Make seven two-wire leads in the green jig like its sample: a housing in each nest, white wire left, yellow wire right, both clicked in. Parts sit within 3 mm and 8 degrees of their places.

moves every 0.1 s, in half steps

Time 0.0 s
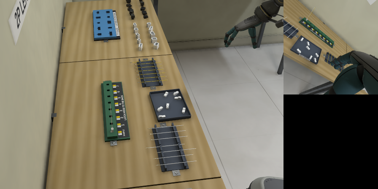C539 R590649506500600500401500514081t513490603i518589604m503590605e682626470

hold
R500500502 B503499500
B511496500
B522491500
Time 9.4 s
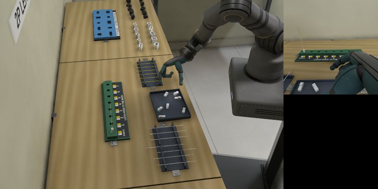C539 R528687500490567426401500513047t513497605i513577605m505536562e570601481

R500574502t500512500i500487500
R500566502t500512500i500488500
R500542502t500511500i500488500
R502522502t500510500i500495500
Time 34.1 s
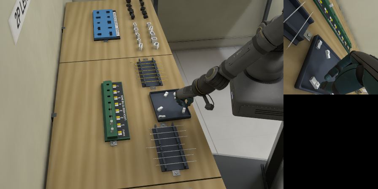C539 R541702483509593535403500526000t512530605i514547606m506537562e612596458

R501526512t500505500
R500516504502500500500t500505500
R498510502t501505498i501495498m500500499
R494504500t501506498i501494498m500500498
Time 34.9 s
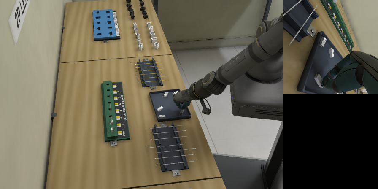C539 R539705484510592537403500526000t513534605i514543605m506537559e609600454

R489486493496500502500
R491466485492500503500t500502499i500499499m500500501
R494450475488500503500t500495500i499506501m500500503
R495456482488500503500t500491500i499511500m500500504
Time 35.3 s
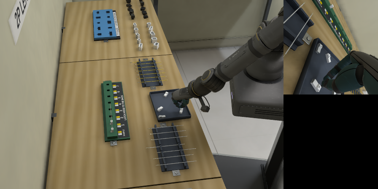C539 R537702482509594534403500526000t512533605i514543605m506537558e609596458

Rt500491500i499510500m500500503
R498492498
hold
hold
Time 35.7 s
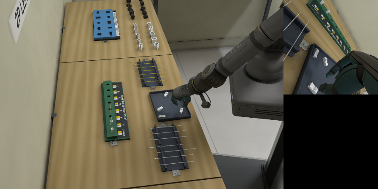C539 R537698480508595530403500526008t512524605i513554605m506537562e610593461

hold
hold
R500506504510500497500
R501516508525500492500
R503532512543500487500
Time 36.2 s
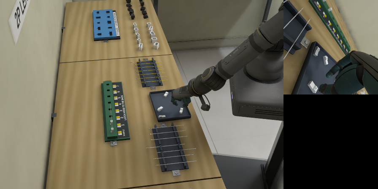C539 R537699481510592538403500526009t512524605i513554605m506537562e610594459

R505544516555502486500
R505546514551500488500
R503542512537500491500t500503500i500498500
R501530508519500493500t501505499i501496499m500500499
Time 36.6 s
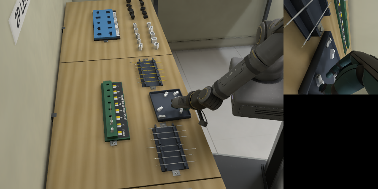C539 R538705483516579560403500526008t512525605i513554605m506537562e606605451

R500518506t500502500i500498500m499500500
R500508502t500504500i500496500m500500501
Rm500500501
Rt500504500i500495500
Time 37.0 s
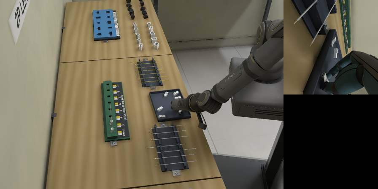C539 R538708484517576562403500526002t513529605i513550606m505537562e604608450

Rt500501500i500497500
Rt501504499i501496499m500500499
Ri501496498m500500497
Rt500506498i501494498
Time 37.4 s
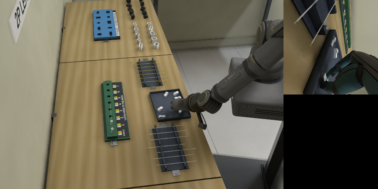C539 R538708484517576562403500526001t513530605i513549606m505537561e604608450

Rt500505499m500500497
hold
Rm500500498
hold
hold
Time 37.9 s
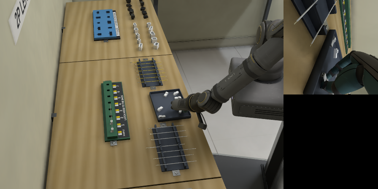C539 R538708484517576562403500526000t512530605i513548605m505537558e604608450

R500488502
R498476504498500500500
R492460503492496503500
R481452507482492505500
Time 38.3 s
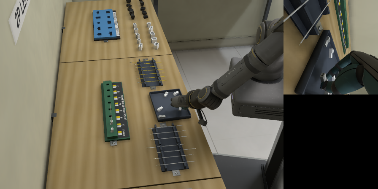C539 R538705484516577561403500526000t512530605i513548605m505537558e605605451

R463460509461482509500
R447476514443474510500
R434490517429466508500
R428494518421464506500
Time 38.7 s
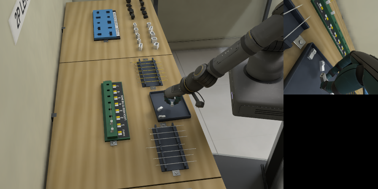C539 R530700485506592538401501513000t512530605i513548605m505537558e605597457

R422496520417462503500e403480558
R420496522418462499500e373490580
R418498522416462495500e358510593
R418498522416462491500e352538601
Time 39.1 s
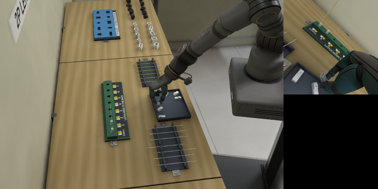C539 R515700486502599486401501487000t512530605i513548605m505537558e586595469

R418500522417462485500e353568603
R418504522417462479500e361596607
R422512520422462474500
R428520518428464472500
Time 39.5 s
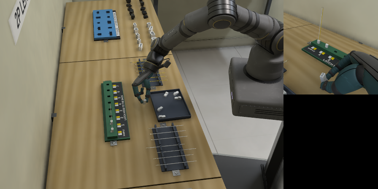C539 R501700488521581445406501465000t512530605i513548605m505537558e563609487

R445528516446472478500
R463536511461482483500
R480534504479492490500
R492526501
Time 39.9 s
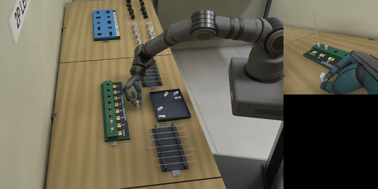C539 R495705489535565432411501455000t512530605i513548605m505537558e553627501

R498514500
R500506500
hold
hold
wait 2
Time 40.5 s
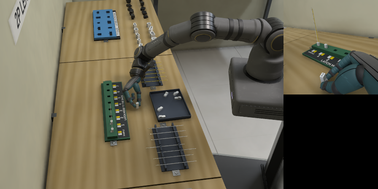C539 R495706489535565432411500455000t512530605i513548605m505537558e553629502

R500502500498500500500
R500506502t502506498i501496499
R500508502496500502500
R500508502t501504499i500497499
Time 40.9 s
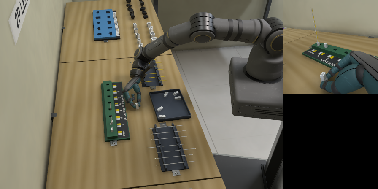C539 R495707489535564431411500455000t513530605i514549606m505537558e553630503

Rt500501500i500498500
R502504502t499499501i500500499
Rt499498500i500501500
Rt499498500i500502500
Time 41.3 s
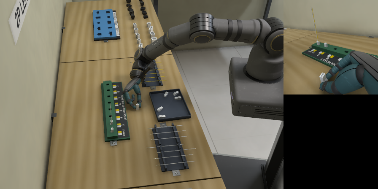C539 R495708489534563431411499455002t513528605i513549605m505537558e553631503

R500496500t500497500i500503500
R500490500500502500500t500495500i500505500m500500501
R500480500506510502500t500497500i499504500m500500502
R502474500512524505500t500498499
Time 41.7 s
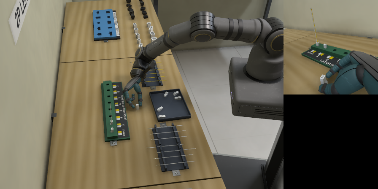C539 R495707489533564430410499457008t513524605i513554606m505537559e553629502

R504474498523544508500m500500502
R508480497531562509500m500500502e546398425
R510488495540574507500e561398415
R510492495544580503500m500500502e571408409
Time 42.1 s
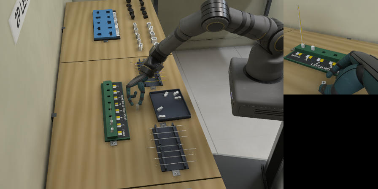C539 R495704488508576436401499487009t513524604i513554606m506537561e559613491

R510496497546584498500e577424410
R508496495545584492500e579444410
R508498495543584485500e577466412
R507498493542584479500e568486421
